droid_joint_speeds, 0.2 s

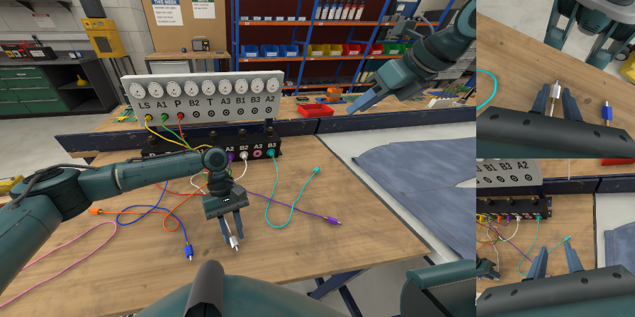R joints 116 78 -83 107 96 -88 17, 459 -372 301, 51 13 -85, 25 -97 1, 32. L joints 76 15 -89 93 112 -87 -90, 309 -29 33, -56 -14 -81, -23 97 -1, 26. Torso joints 336. Base. Camera 114 -13 455, 77 -11 -63, -15 -99 0

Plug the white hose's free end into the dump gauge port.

[0.00, 0.00, 0.00, 0.00, 0.00, 0.00, 0.00, 0.71, -0.09, -0.02, -0.06, -0.07, -0.10, 0.03, -0.06, 0.76, 0.000, 0.000, 0.000, 0.00]
